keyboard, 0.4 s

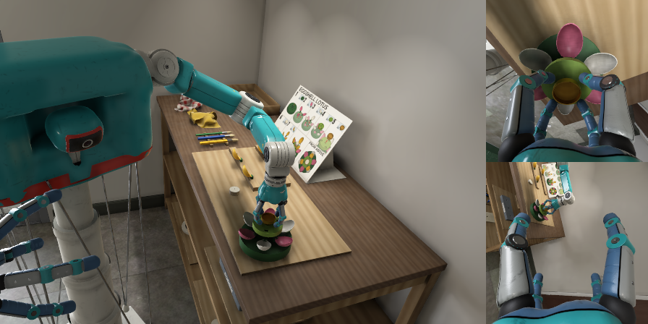R -206 340 322, 63 24 74, 76 -37 -53, 126, tips 0 -73 123, 72 0 123, 0 72 123, -72 0 123. L 127 654 805, -1 100 0, 80 1 60, 52, tips 0 33 123, 33 0 123, 0 -33 123, -33 0 123. Base. Camera 769, 4 51 86, 100 -8 0

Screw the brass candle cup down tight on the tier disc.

L> a1 r1 s1 x9 thumb 0 -5 0 index -4 0 0 middle 0 5 0 ring 4 0 0
